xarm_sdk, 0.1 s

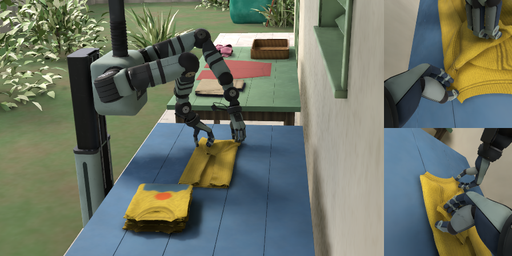R 366 79 824, -6 -3 -100, 88 48 -6, 33, tips 13 15 104, 18 62 105, 4 61 105, -11 61 102. L 500 164 817, -9 17 -98, -49 85 20, 18, tips 13 -24 104, 18 -54 105, 4 -54 105, -10 -55 102. Base. Camera 688 -1947 1640, -17 93 -34, 99 16 -4
right.set_servo_cartesian([365.5, 79.3, 823.9, -176.4, -0.1, 118.5])
right.set_gripper_position(353)
right.move_thumb(12.6, 15.5, 104.3)
right.move_index(17.9, 62.1, 105.1)
right.move_middle(3.7, 61.1, 105.3)
right.move_ring(-11.0, 61.0, 102.1)
left.set_servo_cartesian([499.8, 163.7, 817.4, 168.6, 0.4, -149.7])
left.set_gripper_position(187)
left.move_thumb(12.7, -24.0, 104.3)
left.move_index(18.1, -54.2, 105.4)
left.move_middle(3.7, -54.5, 105.4)
left.move_ring(-10.5, -55.0, 102.3)
base.move(0.0, 0.0, 0.0)

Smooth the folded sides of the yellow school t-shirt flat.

right.set_servo_cartesian([361.6, 76.9, 823.6, -173.8, -0.1, 118.5])
right.set_gripper_position(379)
right.move_thumb(12.8, 14.8, 104.3)
right.move_index(17.5, 63.8, 105.2)
right.move_middle(3.4, 63.4, 105.1)
right.move_ring(-10.3, 63.4, 102.6)
left.set_servo_cartesian([499.5, 164.0, 815.5, 168.4, 0.3, -149.8])
left.set_gripper_position(207)
left.move_thumb(12.8, -23.9, 104.3)
left.move_index(17.5, -56.0, 106.1)
left.move_middle(3.8, -55.4, 105.3)
